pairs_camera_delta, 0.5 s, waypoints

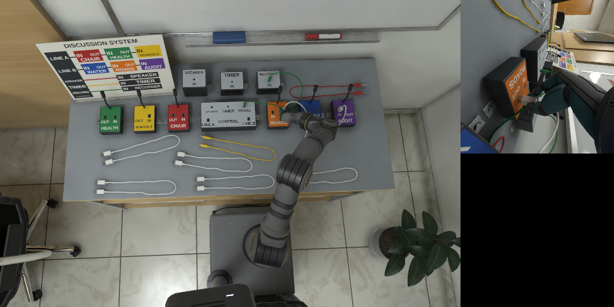R 211 -171 1289, -12 -53 84, -99 0 -14, 2, tips 13 27 105, 20 46 107, 5 38 53. Base. Camera 1280, 2 -23 -97

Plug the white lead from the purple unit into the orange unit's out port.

position x=+2 y=+1 z=+6 rotation rx=-0.6 ry=+0.2 rz=+0.5 grip=-2 thumb thumb_x=+5 thumb_y=+14 thumb_z=-4 index index_x=-4 index_y=-18 index_z=-8 middle middle_x=+0 middle_y=+0 middle_z=+0 | base forward=+0 left=+0 turn_left=+0.0
